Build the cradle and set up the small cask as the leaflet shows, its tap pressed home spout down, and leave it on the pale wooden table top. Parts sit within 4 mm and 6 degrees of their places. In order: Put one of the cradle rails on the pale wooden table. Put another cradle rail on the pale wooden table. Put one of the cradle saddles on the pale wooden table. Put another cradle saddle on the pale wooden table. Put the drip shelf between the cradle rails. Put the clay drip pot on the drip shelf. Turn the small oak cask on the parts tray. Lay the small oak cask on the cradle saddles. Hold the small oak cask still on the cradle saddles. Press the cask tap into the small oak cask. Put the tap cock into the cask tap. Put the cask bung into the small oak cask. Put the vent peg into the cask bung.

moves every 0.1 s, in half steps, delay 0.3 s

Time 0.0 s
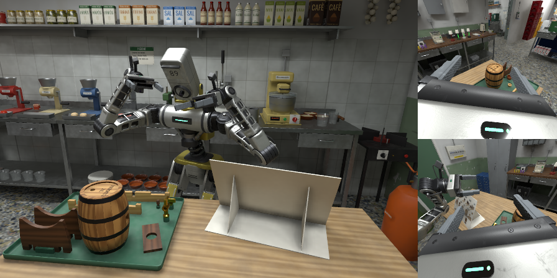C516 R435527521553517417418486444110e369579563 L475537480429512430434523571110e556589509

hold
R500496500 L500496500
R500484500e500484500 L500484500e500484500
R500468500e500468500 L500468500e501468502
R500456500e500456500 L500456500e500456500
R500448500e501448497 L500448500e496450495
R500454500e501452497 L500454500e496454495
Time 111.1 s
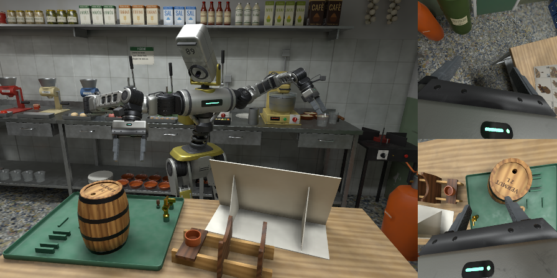C516 R426579456501588453400500499075e373546529 L635558570552579466445500416110e594528659

B472502452
R503500498 L503502500 B479501464
B488500478
R502502496 L502500499 B497500490
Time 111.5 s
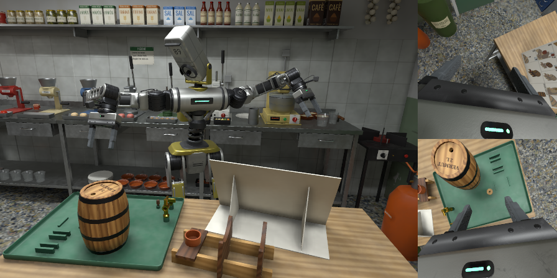C516 R392579487491588454402500519075e355546569 L620558556544578456429500429110e598528651

R503502495 L501500499 B509500492
B522500483
R500502497 B536499470
B547498459
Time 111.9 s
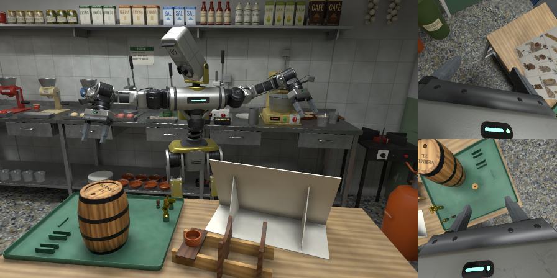C516 R381579500488588454404500526075e351546584 L614558551540578453424500435110e599528648

R499502499 L500502494 B554497452
L498502496 B558497449
B558497449
B555498453
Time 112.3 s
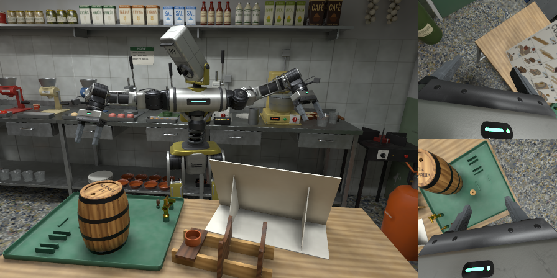C516 R375578494484588456406500534075e351546581 L610558526536578449419500442110e603528623

B547498459
R499500502 L501498503 B536499468
B524499479
R501498503 L501498505 B510500491
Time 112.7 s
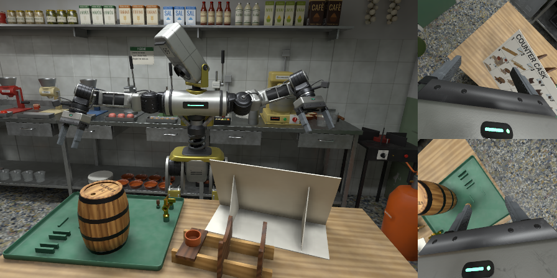C516 R360579485477588459413500549075e351546575 L598558480528579445411500455110e607528578

R502498501
L503498506
hold
hold
